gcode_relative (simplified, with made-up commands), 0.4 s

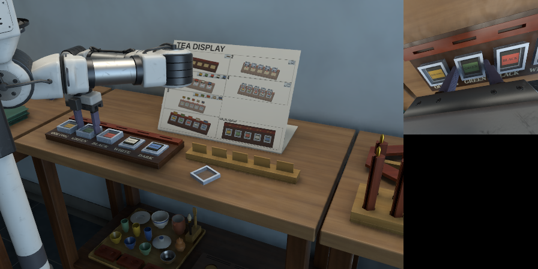R 534 183 844, 0 0 -100, 14 -99 0, 57. Base. Camera -129 -781 1377, 70 54 -46, 59 -80 -4

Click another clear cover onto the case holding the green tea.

G91 G1 X0.1 Y0.0 Z1.7 A0.0 B0.0 C0.0 S44.8
